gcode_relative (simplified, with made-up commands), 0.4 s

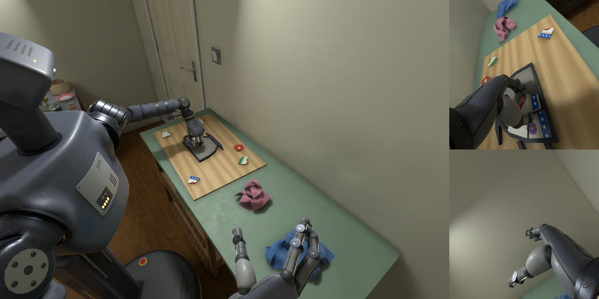R 498 -191 1255, 23 97 -5, 89 -19 41, 96, tips 15 -12 123, 21 106 124, 4 106 125, -13 107 122, -28 104 102. L 279 585 841, -13 10 -99, -67 72 16, 42, tips 15 -19 124, 24 -75 126, 6 -75 125, -10 -41 59, -21 -40 54. Camera 425 -370 1594, 2 76 -65, 100 -5 -3

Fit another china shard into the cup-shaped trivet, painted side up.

T2 G91 G1 X-0.7 Y0.0 Z-8.6 A-0.5 B0.3 C-0.1 S26.8
